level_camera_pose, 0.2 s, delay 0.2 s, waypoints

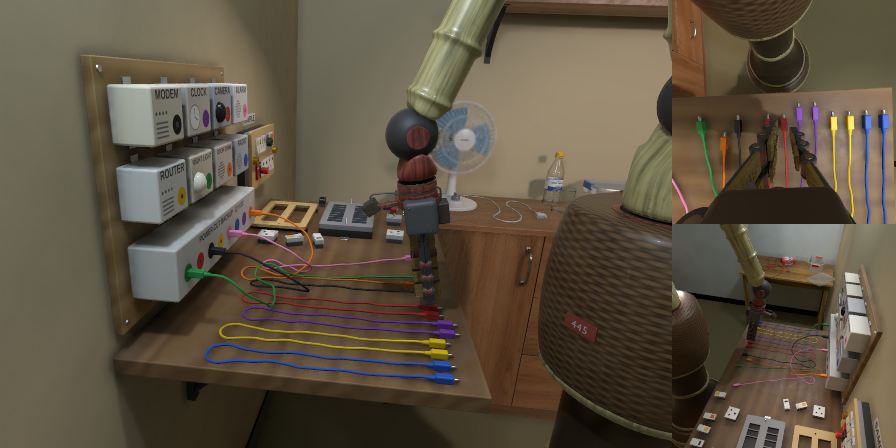R 178 349 715, 20 98 2, -10 5 -99, 18. Base. Camera 405, 1 31 95, 100 -4 0
R545587429520598502490505401018 B500500500

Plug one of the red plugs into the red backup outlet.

R544593429520598502489505401017
